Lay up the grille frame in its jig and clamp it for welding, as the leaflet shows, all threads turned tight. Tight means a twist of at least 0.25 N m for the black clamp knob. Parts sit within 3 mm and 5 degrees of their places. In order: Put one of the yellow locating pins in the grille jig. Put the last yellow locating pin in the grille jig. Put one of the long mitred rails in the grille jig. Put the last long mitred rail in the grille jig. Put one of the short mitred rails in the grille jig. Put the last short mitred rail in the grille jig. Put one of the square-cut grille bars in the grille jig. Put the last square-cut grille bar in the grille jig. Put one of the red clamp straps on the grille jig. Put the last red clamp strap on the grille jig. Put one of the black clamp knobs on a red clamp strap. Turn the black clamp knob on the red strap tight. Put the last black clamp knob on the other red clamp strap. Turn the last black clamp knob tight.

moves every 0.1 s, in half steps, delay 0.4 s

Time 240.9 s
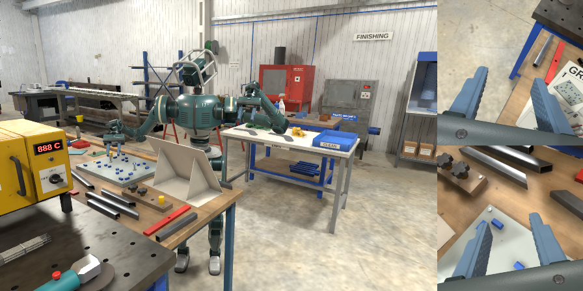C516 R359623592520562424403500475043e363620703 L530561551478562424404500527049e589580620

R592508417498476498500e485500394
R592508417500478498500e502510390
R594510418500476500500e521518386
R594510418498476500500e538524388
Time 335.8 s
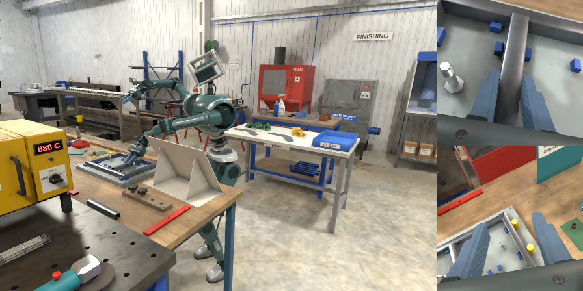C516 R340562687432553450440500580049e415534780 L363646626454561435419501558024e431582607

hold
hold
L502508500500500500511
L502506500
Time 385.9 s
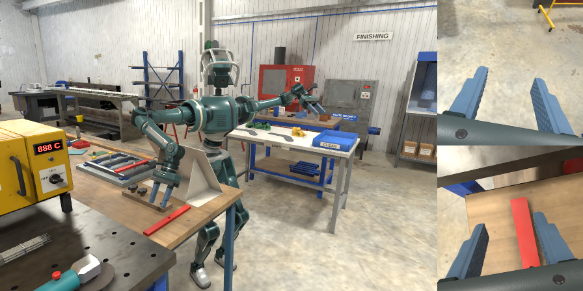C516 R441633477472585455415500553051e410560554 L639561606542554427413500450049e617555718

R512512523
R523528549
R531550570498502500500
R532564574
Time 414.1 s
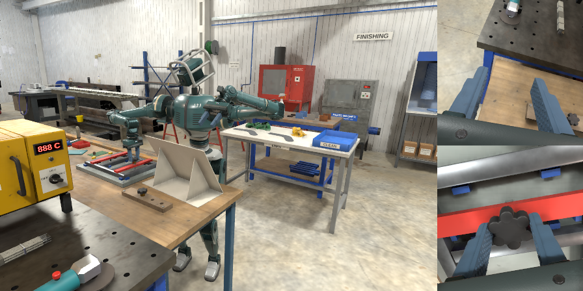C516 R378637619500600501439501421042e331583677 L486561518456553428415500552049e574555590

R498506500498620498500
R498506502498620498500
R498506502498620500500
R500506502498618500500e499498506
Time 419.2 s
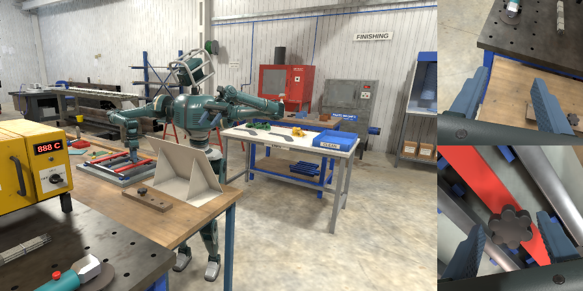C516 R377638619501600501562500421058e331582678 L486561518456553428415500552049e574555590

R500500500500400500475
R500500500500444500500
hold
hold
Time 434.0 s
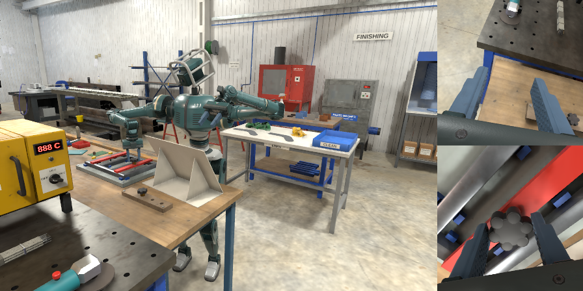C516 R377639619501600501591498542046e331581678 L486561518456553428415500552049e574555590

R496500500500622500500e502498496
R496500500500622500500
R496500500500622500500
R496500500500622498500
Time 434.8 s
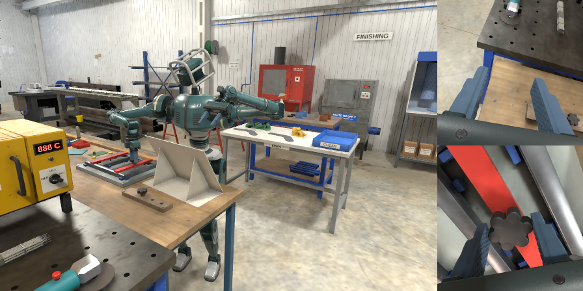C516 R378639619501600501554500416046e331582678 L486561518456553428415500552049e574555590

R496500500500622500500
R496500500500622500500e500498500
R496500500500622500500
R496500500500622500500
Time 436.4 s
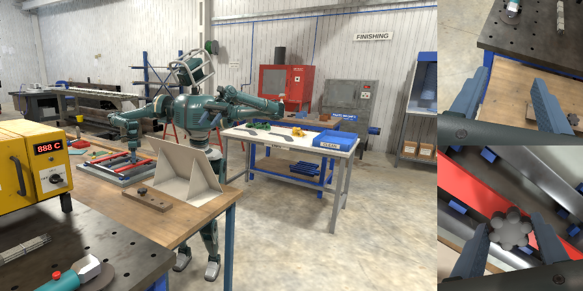C516 R377639619500600502483499599046e332586678 L486561518456553428415500552049e574555590

hold
hold
R500500500500500500500
hold
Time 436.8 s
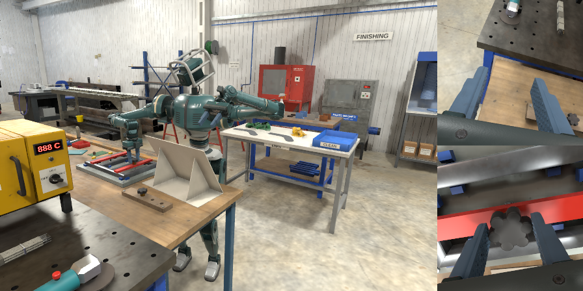C516 R377639619501600501556498583046e332588679 L486561518456553428415500552049e574555590

hold
hold
R500500500500500500512
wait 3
R500500500500498500500
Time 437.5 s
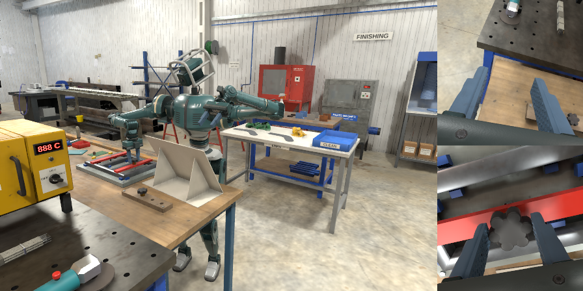C516 R377639619501600501558498581046e332588679 L486561518456553428415500552049e574555590

R498500500500466502500
R498500500500422502500
R498500500500396500500
R498500500500388500500
R500500500498386500500
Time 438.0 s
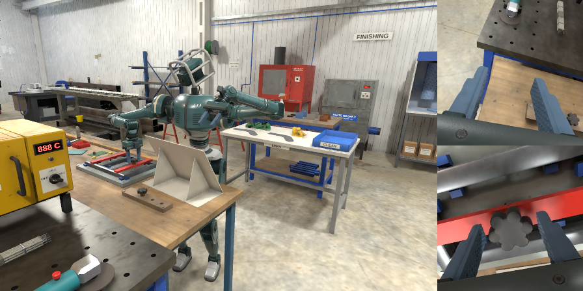C516 R377639619501600501558498582058e332588679 L486561518456553428415500552049e574555590

R500500500498386500500
R500500500500388500500
R500500500500388502500
R500500500500386502500
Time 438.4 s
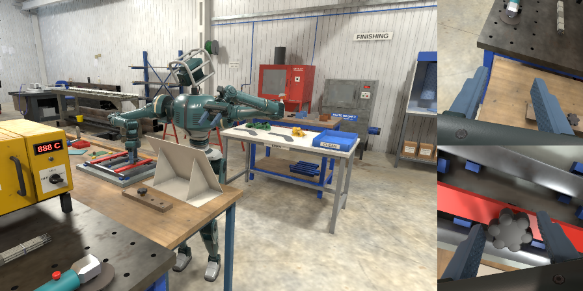C516 R377639619501600501493499600058e332587679 L486561518456553428415500552049e574555590

R500500500500386500500
R500500500500386500500e498490498
R500500500500388500500
R500500500500388500500
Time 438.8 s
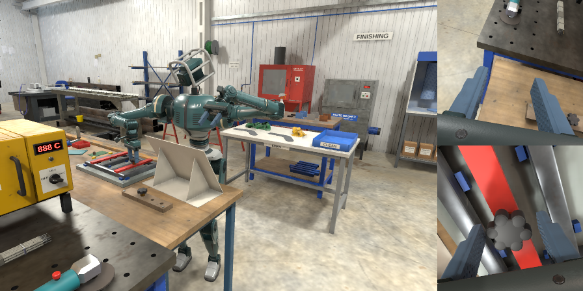C516 R377639619501600501415500552058e332586679 L486561518456553428415500552049e574555590

R500500500500386500500
R500500500500386500500
R500500500500388500500
R500500500500388500500
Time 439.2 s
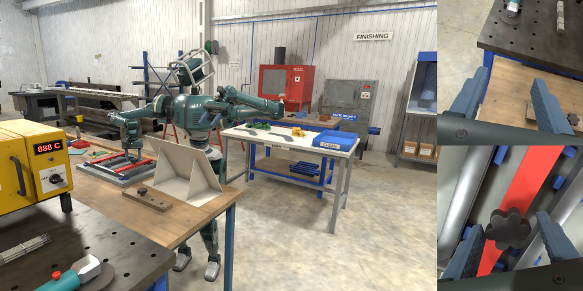C516 R377639619501600501402501481058e332585679 L486561518456554428415500552049e574555590

R500500500500386500500
R500500500500386500500
R500500500500388500475
R500500500500420500500
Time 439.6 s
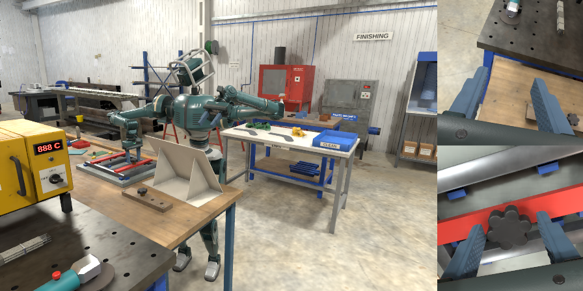C516 R377639619501600501449501414058e331584678 L486561518456553428415500552049e574555590

R500500500500466500500
Re498492500
hold
R500500502500532500500
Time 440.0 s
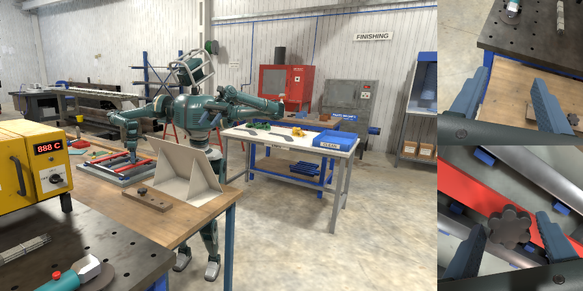C516 R377639619501600501530501405052e331584678 L486561518456553428415500552049e574555590

R500500502500574500500
R500500500500600500500
R500500500500606500500
R500500500500606500500
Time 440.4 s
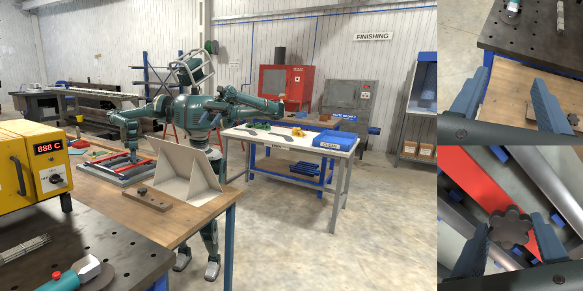C516 R377639619501600501544501410046e331583678 L486561518456553428415500552049e574555590

R500500498500606500500
R500500498500608500500
R500500498500608500500
R498500498500606498500
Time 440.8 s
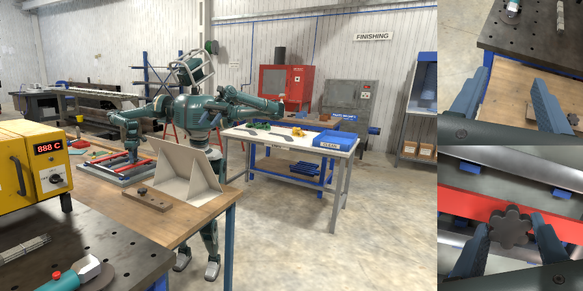C516 R377639619501600501481501402046e331584679 L486561518456553428415500552049e574555590

R498500496500606498500
R498500496500606498500e500498498
R496500496500608498500
R496500496500608498500
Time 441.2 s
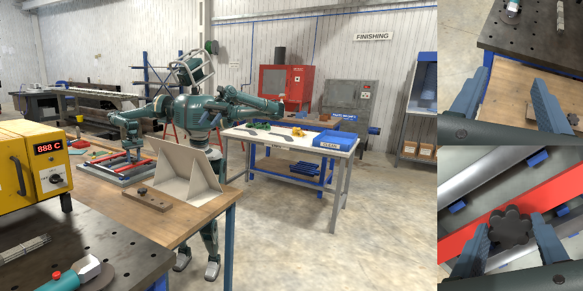C516 R377639619500600501417501445046e332585679 L486561518456553428415500552049e574555590

R496500496498608498500
R494500495498606500500
R494500495498606500500
R494500497498584500500
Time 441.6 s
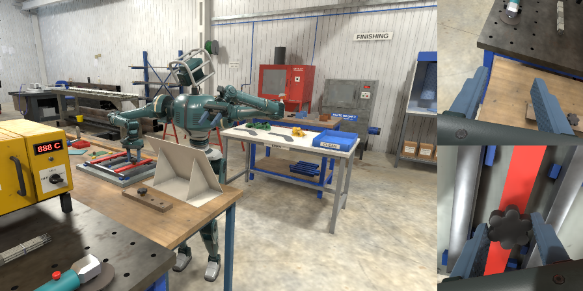C516 R378639620500600501402500520046e332585678 L486561518456553428415500552049e574555590

R494500497498554500500
R492500497498534500500
R492500497498530500500
R492500497498524502500
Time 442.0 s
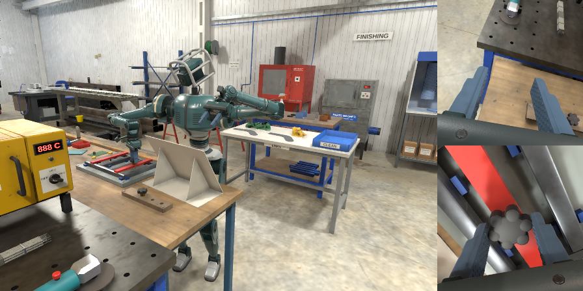C516 R378639619501600502446499584046e332587678 L486561518456553428415500552049e574555590

R492500499498516502500
R492500499498512502500
R492500499498512502500
R492500499498512502500
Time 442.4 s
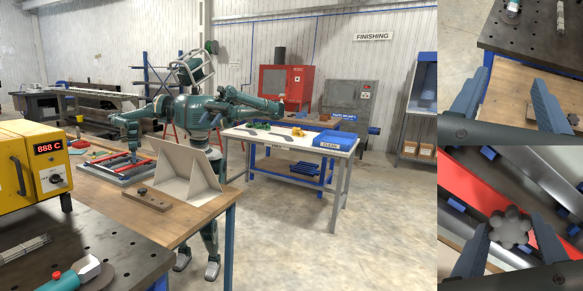C516 R378639619501600502474499597046e332587678 L486561518456553428415500552049e574555590

R492500499498512502500
R500500500500500500500
hold
hold
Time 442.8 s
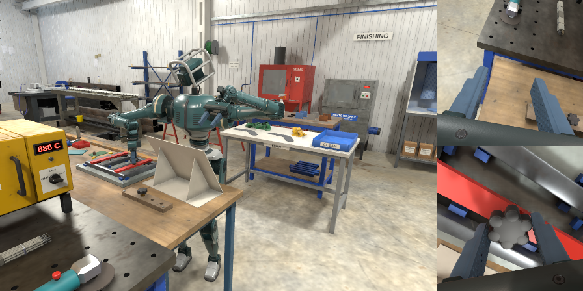C516 R378639619501600502483499599046e332588679 L486561518456553428415500552049e574555590

hold
hold
hold
R498500500500504500500
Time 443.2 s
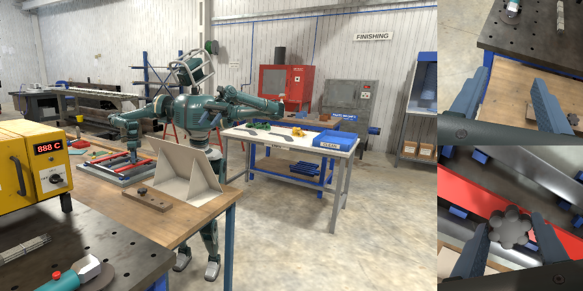C516 R378639619501600501486499599046e332588678 L486561518456553428415500552049e574555590

R498500500500512500500
R500500500500518500500
R500500500500518500500
R500500500500514500500
R500500500500510500500
hold
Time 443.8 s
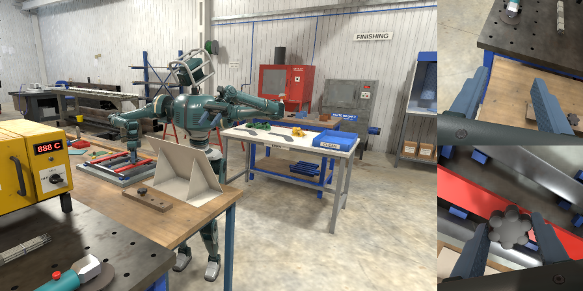C516 R378639619502600501488499599046e332588679 L486561518456553428415500552049e574555590

hold
R500500500500504500514
hold
hold
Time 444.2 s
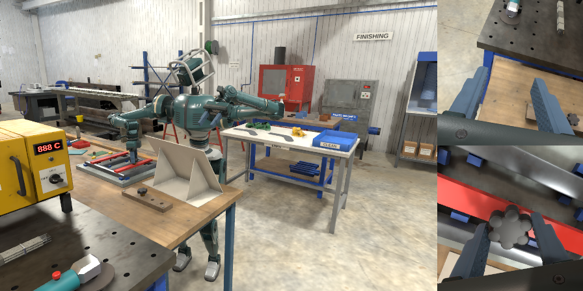C516 R378639619502600501497499600046e332588679 L486561518456553428415500552049e574555590

hold
hold
hold
R500476502
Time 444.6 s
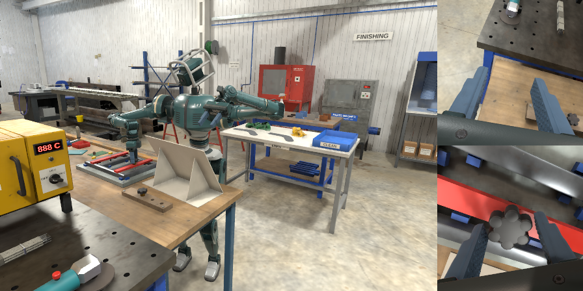C516 R378639619501600501499499600060e332588679 L486561518456553428415500552049e574555590

R498448500500498500500
R498422486500492500500
R498410468500482500503
R495428435500464500500e505486422
R492458405502448502500e506474406
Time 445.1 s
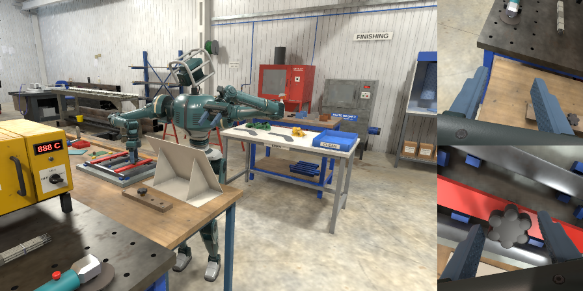C516 R378637619502600501499499600060e332587679 L486561518456553428415500552049e574555590

R490484388500440502500e512470407
R489502384500438502500e520484414
R487512384498436502500
R487516382498436502503
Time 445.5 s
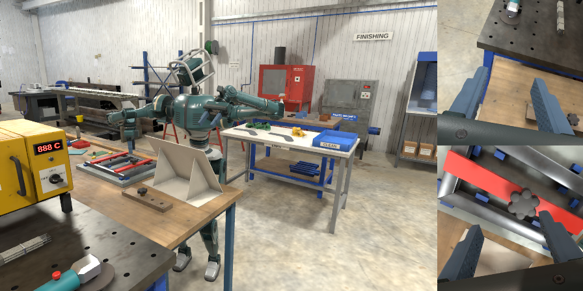C516 R377621612502600501484499599063e332585669 L486561518456553428415500552049e574555590

R489518382498438502500
R489518382498438502500
R488518386498438500500
R489518394498442500500
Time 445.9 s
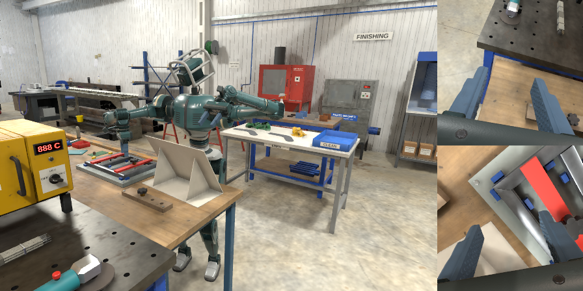C516 R375620587500600502442499581063e337581649 L486561518456553428415500552049e574555590

R491514417498456502500
R494510443498470502503
R497508472498484502500
hold
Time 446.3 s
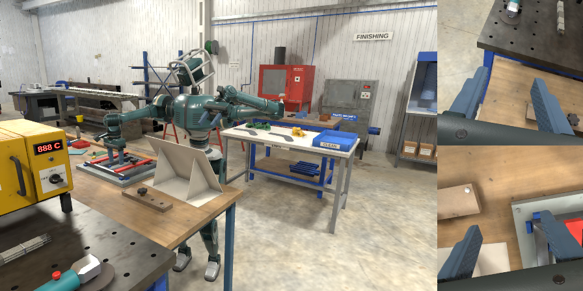C516 R372623562500600502412500547066e347580631 L486561518456553428415500552049e574555590

R498502500498500500500
hold
hold
hold
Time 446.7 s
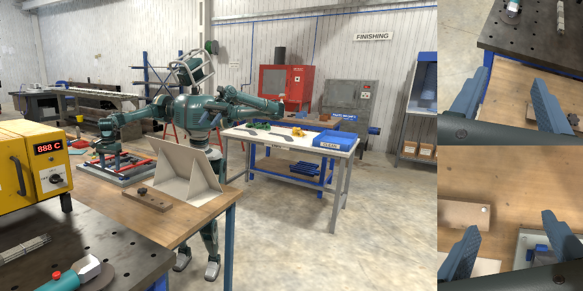C516 R371625549500600501403500524069e355578621 L486561518456553428415500552049e574555590

B499500505
B497501518
B494503535
B491504551
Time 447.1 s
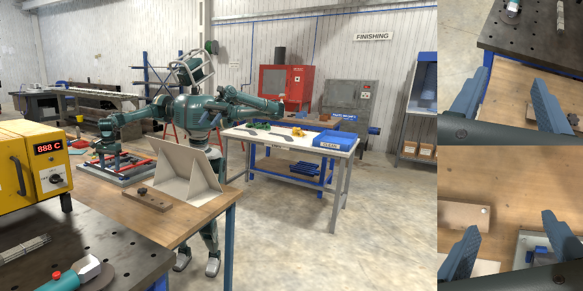C516 R371625549500600500403500524069e354578622 L486561518456553428415500552049e574555590

B489504560
B489504561
B491504555
B493503543
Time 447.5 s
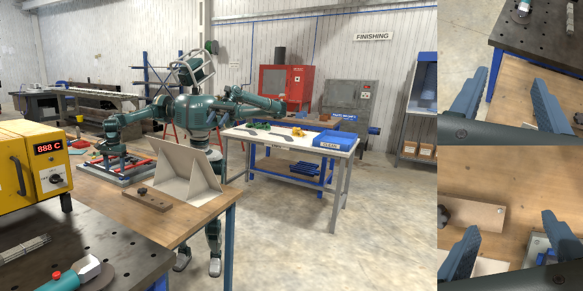C516 R384626543500600500401500515069e361578613 L502561522463554424410500544049e583555603

B496502527
hold
hold
hold
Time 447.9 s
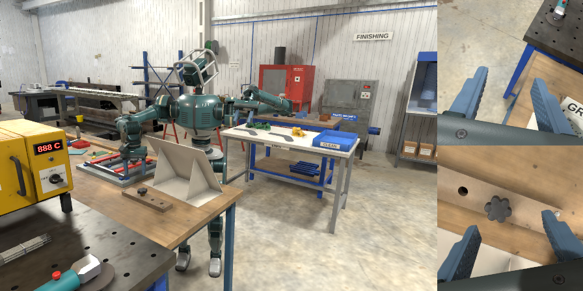C516 R408625535500600500400500499069e372578603 L527561533475553419405500530049e593555622

hold
hold
hold
hold
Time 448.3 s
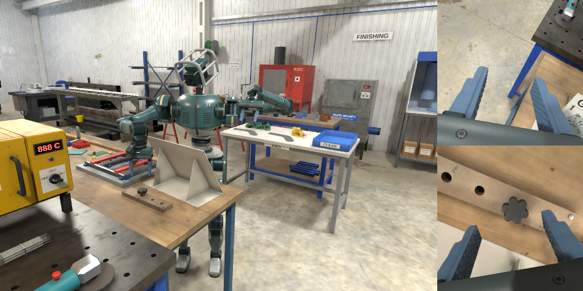C516 R412625534500600500400500497069e376578599 L531561535477553419404500527049e596555629

R500512500
R502526500
R500530500
R500524500
R500512498
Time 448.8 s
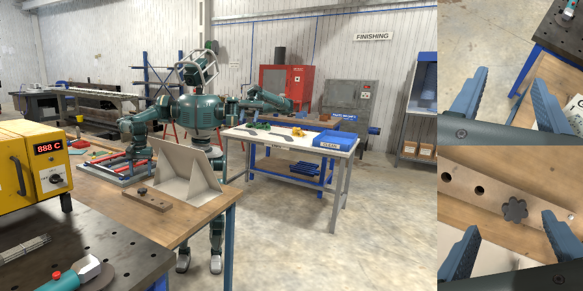C516 R412625534500600500400500497069e376578599 L531561535477553419404500527049e596555629

hold
R500500500
hold
R500502502
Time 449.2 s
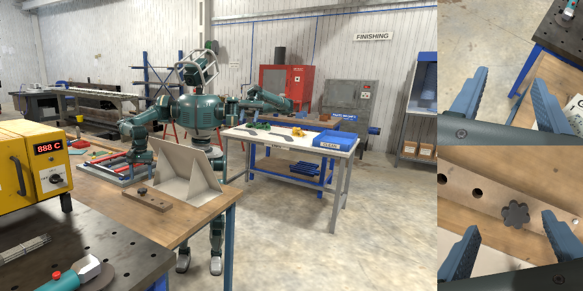C516 R412631534500600500400500497069e376581599 L531561535477553419404500527049e596555629

R497516512
R493534523500502500500
R491554525
R494562517
R499554510
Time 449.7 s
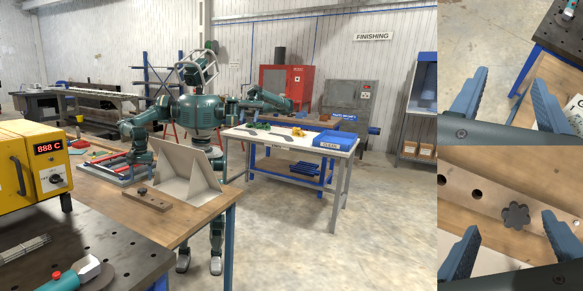C516 R412631534500600500400500497069e376581599 L531561535477553419404500527049e596555629

R500538502
R500528500
R500522500
hold
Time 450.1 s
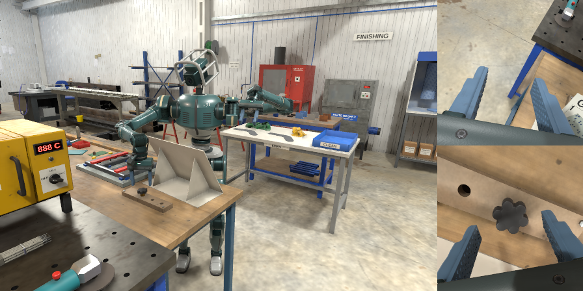C516 R411643539500600500400500497069e373588603 L531561535477553419404500527049e596555629

hold
hold
R500500500
R500500500498500500460
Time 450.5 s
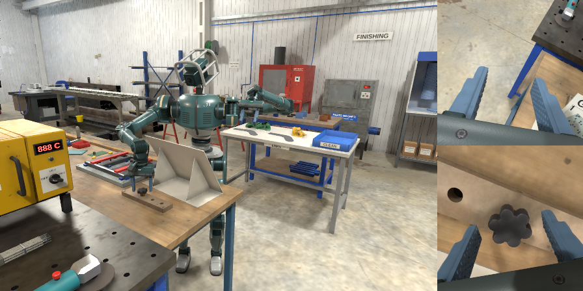C516 R411648539500600500400500497069e373589604 L531561535477553419404500527049e596555629

R500500500498500500460
R500500500500500500460
R500500500500500500460
R500500500500500500460
R500500500500500500460
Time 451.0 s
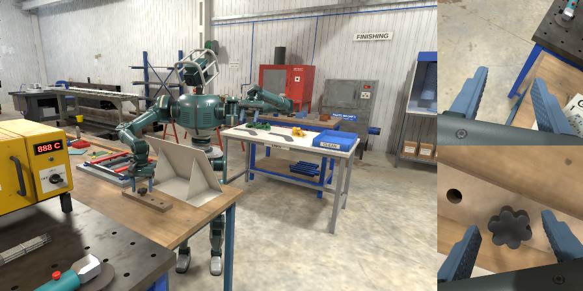C516 R411649539500600499400500497064e373589604 L531561535477553419404500527049e596555629

R500500500500500500490
R500500500500500500490
R500500500500500500490
hold
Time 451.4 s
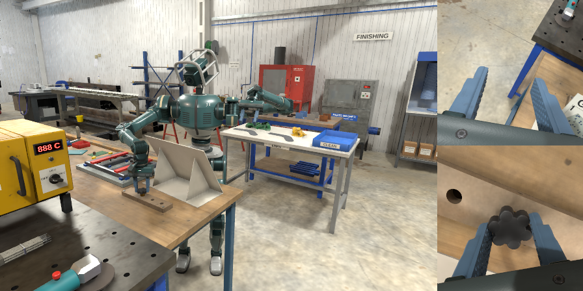C516 R411649539500600499400500497042e373589604 L531561535477553419404500527049e596555629

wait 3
R500472500
R498440504
R484412516500494500500
R466404535502488500500
R441418558502480500500
R423444576500472500500
R412468587500468500500
R410480591502468500500
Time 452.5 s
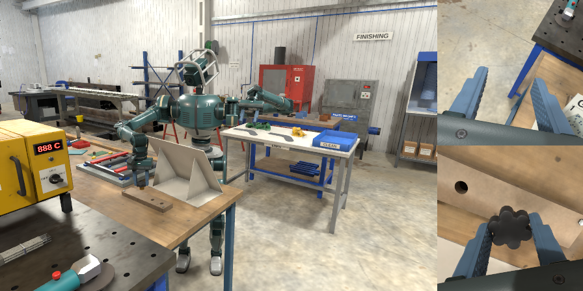C516 R409638540500600499400500496042e370585604 L531561535477553419404500527049e596555629

R410488591504468500500
R410494591502468500500
R407496592502466500500
R409494595502466500500
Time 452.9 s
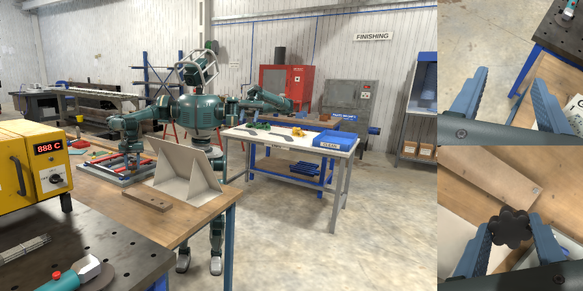C516 R394624555500600499403500477042e353579618 L531561535477553419404500527049e596555629

R413494595502464500500
R415494595500462502500
R419494598500462502500
R423494600502460500500
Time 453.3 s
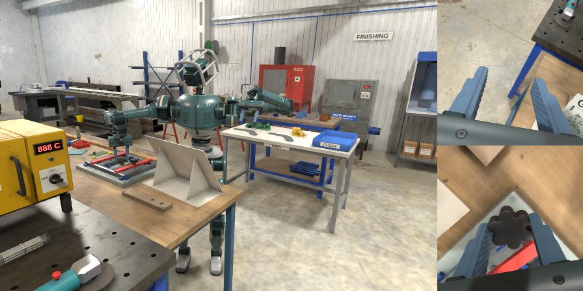C516 R375622574500600500411500454042e339576641 L531561535477553419404500527049e596555629

R426496603502456500500
R430496605502454500500e525456619
R435498612502450500500e536464615
R443500614500446500500e546468612
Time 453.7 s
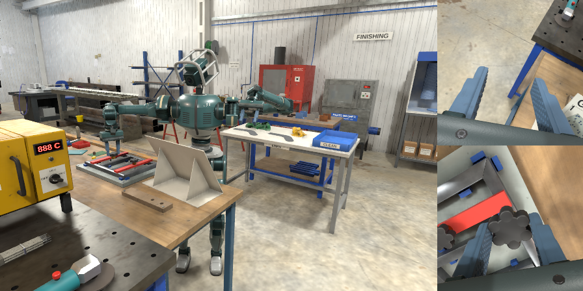C516 R356620595500600499427499432042e334567668 L531561535477553419404500527049e596555629

R451504617500444502500e555468603
R457512616502442502500e560478597
R462532607502446500500
R468552591500452500500
